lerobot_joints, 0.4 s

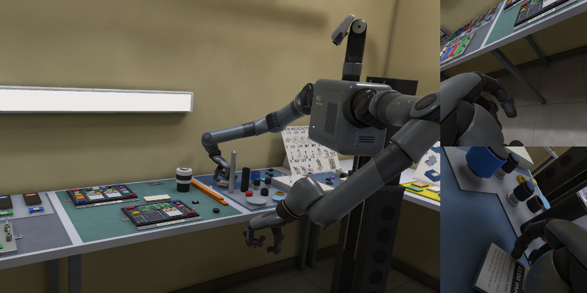R joints 10 59 -18 67 91 -104 -155, 366 -506 19, 9 18 -98, -79 61 4, 30, tips 16 15 110, 27 78 111, 6 44 67, -13 40 60. L joints 22 98 -70 108 -42 9 115, 439 339 100, 1 0 -100, -84 55 -1, 16, tips 17 -24 108, 26 -69 109, 6 -44 75, -13 -40 66. Torso joints 701. Base. Camera 766 1241 588, -20 -96 -21, -98 19 8
{"right_j1.pos": 10.5, "right_j2.pos": 58.9, "right_j3.pos": -17.7, "right_j4.pos": 66.7, "right_j5.pos": 91.0, "right_j6.pos": -103.9, "right_j7.pos": -155.4, "right_grip.pos": 31, "right_thumb_x.pos": 16.1, "right_thumb_y.pos": 15.1, "right_thumb_z.pos": 110.4, "right_index_x.pos": 26.8, "right_index_y.pos": 77.9, "right_index_z.pos": 111.4, "right_middle_x.pos": 5.6, "right_middle_y.pos": 44.2, "right_middle_z.pos": 67.3, "right_ring_x.pos": -13.2, "right_ring_y.pos": 40.0, "right_ring_z.pos": 59.5, "left_j1.pos": 22.4, "left_j2.pos": 97.8, "left_j3.pos": -69.7, "left_j4.pos": 108.0, "left_j5.pos": -41.6, "left_j6.pos": 8.6, "left_j7.pos": 114.9, "left_grip.pos": 17, "left_thumb_x.pos": 17.3, "left_thumb_y.pos": -23.6, "left_thumb_z.pos": 107.6, "left_index_x.pos": 26.0, "left_index_y.pos": -68.9, "left_index_z.pos": 109.1, "left_middle_x.pos": 5.6, "left_middle_y.pos": -43.9, "left_middle_z.pos": 74.8, "left_ring_x.pos": -13.1, "left_ring_y.pos": -40.0, "left_ring_z.pos": 66.3, "t1.pos": 700.6, "forward.pos": 0.0, "left.pos": 0.0, "turn_left.pos": 0.0}

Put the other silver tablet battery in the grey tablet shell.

{"right_j1.pos": 9.4, "right_j2.pos": 60.3, "right_j3.pos": -16.3, "right_j4.pos": 69.2, "right_j5.pos": 92.1, "right_j6.pos": -104.9, "right_j7.pos": -154.0, "right_grip.pos": 15, "right_thumb_x.pos": 18.2, "right_thumb_y.pos": 31.1, "right_thumb_z.pos": 106.4, "right_index_x.pos": 25.8, "right_index_y.pos": 62.9, "right_index_z.pos": 106.4, "right_middle_x.pos": 5.6, "right_middle_y.pos": 44.3, "right_middle_z.pos": 63.8, "right_ring_x.pos": -13.2, "right_ring_y.pos": 41.0, "right_ring_z.pos": 58.0, "left_j1.pos": 22.3, "left_j2.pos": 97.8, "left_j3.pos": -69.6, "left_j4.pos": 108.0, "left_j5.pos": -41.6, "left_j6.pos": 8.6, "left_j7.pos": 114.8, "left_grip.pos": 17, "left_thumb_x.pos": 17.4, "left_thumb_y.pos": -23.1, "left_thumb_z.pos": 107.6, "left_index_x.pos": 25.8, "left_index_y.pos": -69.4, "left_index_z.pos": 108.5, "left_middle_x.pos": 5.6, "left_middle_y.pos": -43.8, "left_middle_z.pos": 74.3, "left_ring_x.pos": -13.3, "left_ring_y.pos": -40.1, "left_ring_z.pos": 65.9, "t1.pos": 700.8, "forward.pos": 0.1, "left.pos": 0.0, "turn_left.pos": 0.0}
